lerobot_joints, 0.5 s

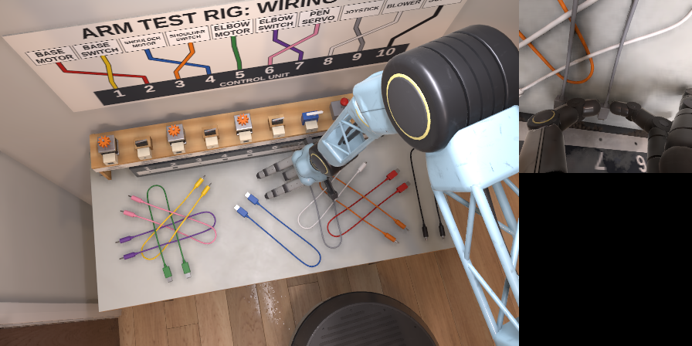R joints -8 65 1 108 -14 -5 -75, 680 109 6, 20 7 -98, -13 99 4, 13, tips 0 -20 158, 30 125 157, 0 17 160, -30 125 157. Torso joints 766. Base. Camera 362 338 1157, 28 -8 -96, -27 -96 0
{"j1.pos": -8.2, "j2.pos": 65.0, "j3.pos": 1.0, "j4.pos": 107.8, "j5.pos": -13.9, "j6.pos": -4.9, "j7.pos": -74.8, "grip.pos": 9, "thumb_x.pos": 0.0, "thumb_y.pos": -19.8, "thumb_z.pos": 158.2, "index_x.pos": 30.3, "index_y.pos": 124.9, "index_z.pos": 156.8, "middle_x.pos": 0.0, "middle_y.pos": 16.6, "middle_z.pos": 160.3, "ring_x.pos": -30.3, "ring_y.pos": 124.7, "ring_z.pos": 157.0, "t1.pos": 766.2, "forward.pos": 0.0, "left.pos": 0.0, "turn_left.pos": 0.0}

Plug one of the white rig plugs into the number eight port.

{"j1.pos": -8.2, "j2.pos": 65.0, "j3.pos": 1.0, "j4.pos": 107.8, "j5.pos": -13.9, "j6.pos": -4.9, "j7.pos": -74.8, "grip.pos": 0, "thumb_x.pos": 0.0, "thumb_y.pos": -9.6, "thumb_z.pos": 152.4, "index_x.pos": 30.3, "index_y.pos": 111.6, "index_z.pos": 167.7, "middle_x.pos": 0.0, "middle_y.pos": -0.9, "middle_z.pos": 151.1, "ring_x.pos": -30.3, "ring_y.pos": 113.0, "ring_z.pos": 166.1, "t1.pos": 766.2, "forward.pos": 0.1, "left.pos": 0.0, "turn_left.pos": 0.0}
